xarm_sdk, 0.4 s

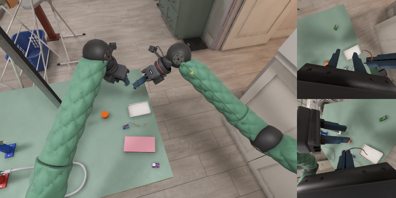R 782 349 199, -1 76 -65, 63 -50 -60, 2. L 822 410 185, 24 -26 -93, -51 -86 11, 40. Camera 367 365 702, 55 -9 -83, -14 -99 2
right.set_servo_cartesian([782.2, 348.8, 199.5, -137.4, -28.1, 27.9])
right.set_gripper_position(12)
left.set_servo_cartesian([822.0, 409.6, 184.9, 173.3, -19.9, -28.3])
left.set_gripper_position(306)

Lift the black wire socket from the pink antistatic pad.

right.set_servo_cartesian([806.0, 340.2, 184.1, -147.3, -38.3, 35.3])
right.set_gripper_position(0)
left.set_servo_cartesian([874.7, 396.9, 156.3, 179.3, 0.1, -35.4])
